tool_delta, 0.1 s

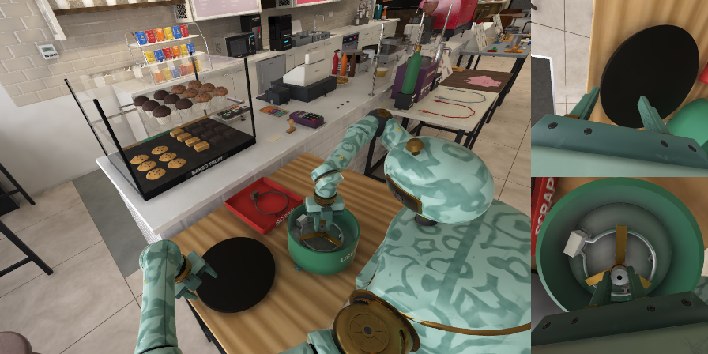R 140 632 558, 0 100 0, 100 0 1, 27. L -238 662 386, 22 95 22, 68 -31 66, 69. Base. Camera 730, -5 59 80, 100 8 0

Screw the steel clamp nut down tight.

R500499500500499553473 L500500500 B500500500
